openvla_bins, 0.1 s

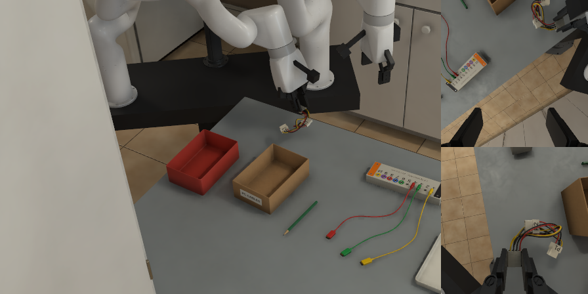R 223 -131 2003, 34 86 38, -73 49 -47, 22. L 405 -203 1844, 9 77 64, -29 -59 75, 89. Camera 1318, -10 -76 -65

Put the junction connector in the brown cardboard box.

121 132 114 128 128 128 38 128 128 128 128 128 128 255
